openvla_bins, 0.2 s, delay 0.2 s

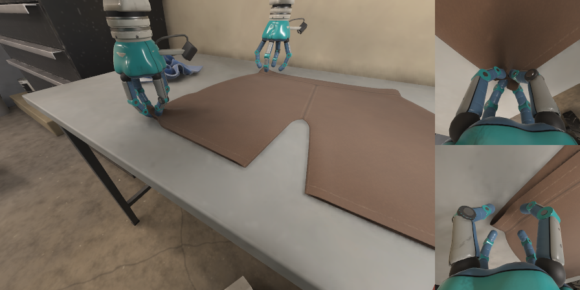R 185 -277 562, 0 79 62, -54 52 -66, 59, tips 0 -36 123, 36 0 123, 0 37 124, -37 0 123. L -135 -75 342, 0 77 64, 83 36 -43, 4, tips 0 11 122, 11 0 121, 0 -6 123, -10 0 123. Base. Head -29 40. Camera 978, 0 -77 -64

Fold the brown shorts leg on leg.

127 131 131 128 128 128 120 128 128 128 128 128 128 128 128 128 128 128 128 128 128 128 128 128 128 0 128 128 128 128 128 128 128 128 128 128 128 128 128 128 128 128 128
